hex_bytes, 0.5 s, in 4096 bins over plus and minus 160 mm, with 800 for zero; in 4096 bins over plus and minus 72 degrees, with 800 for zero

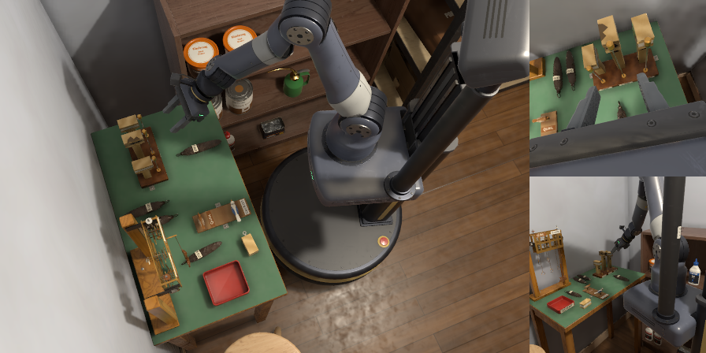R -210 1287 668, -65 71 -26, -37 0 93, 55. Camera 2236, 4 93 36, 100 -4 0

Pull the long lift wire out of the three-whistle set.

98C806A7C800800800BF0
